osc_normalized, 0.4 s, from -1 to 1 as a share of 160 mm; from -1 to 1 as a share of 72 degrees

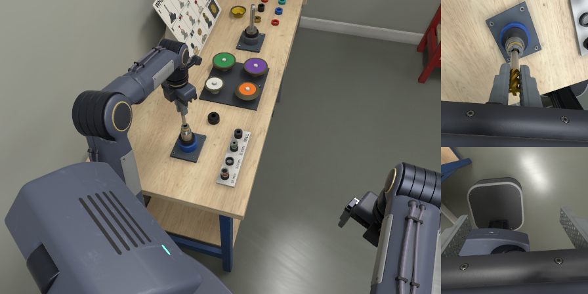R 401 -194 327, 0 0 -100, 0 -100 0, 110. L 436 450 205, 0 0 -100, 0 -100 0, 11. Base. Camera 15 -172 1030, 40 42 -81, 71 -71 -3

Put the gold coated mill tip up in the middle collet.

[0.000, 0.000, 0.000, 0.000, 0.000, 0.000, -1.00, 0.001, -0.004, -0.036, 0.000, 0.000, 0.000, 0.89, 0.000, 0.000, 0.000]
